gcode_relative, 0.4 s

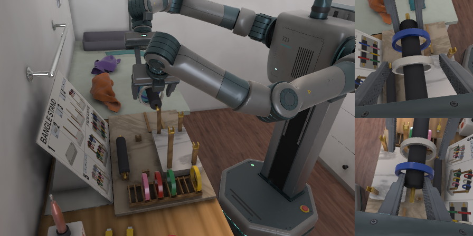R 699 -162 276, 19 57 -80, 95 -32 0, 35. L 723 -87 267, -20 -60 -77, -95 32 0, 98. Base. Camera 1072 590 682, -46 -69 -56, -85 53 4

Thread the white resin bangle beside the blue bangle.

T1 G91 G1 X0.0 Y0.0 Z0.0 A0.0 B0.0 C0.0 S0.9
T2 G91 G1 X2.1 Y7.1 Z9.6 A0.1 B0.1 C0.2 S98.2
